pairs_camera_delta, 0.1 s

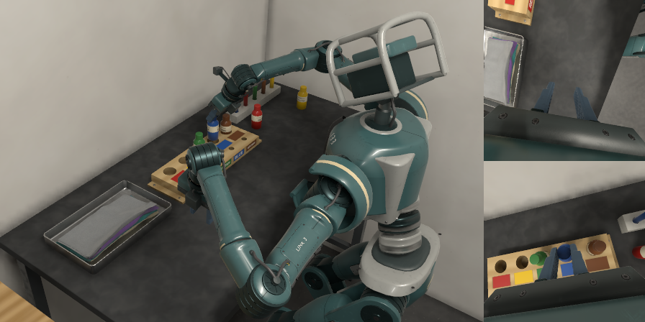R -92 -144 1739, -47 49 74, 57 -47 67, 23. L -95 126 1292, -7 63 78, 82 48 -31, 38. Base. Camera 1031, 4 -81 -58

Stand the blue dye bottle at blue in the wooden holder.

R: position x=+0 y=+1 z=+1 rotation rx=+0.3 ry=-0.2 rz=+0.3 grip=-3 | L: position x=+0 y=+0 z=+0 | base forward=+0 left=+0 turn_left=+0.0
